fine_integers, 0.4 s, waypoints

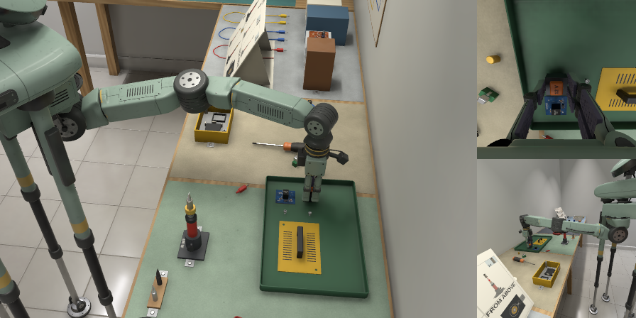R 575 -599 44, 0 0 -100, -82 -58 0, 37. Base. Camera -290 -1069 1038, 56 48 -67, 65 -76 0
57460,-59925,4432,-27879,14448,61,3743,0,0,0

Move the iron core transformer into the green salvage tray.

57501,-59853,3665,-27890,14454,56,0,4,11,0
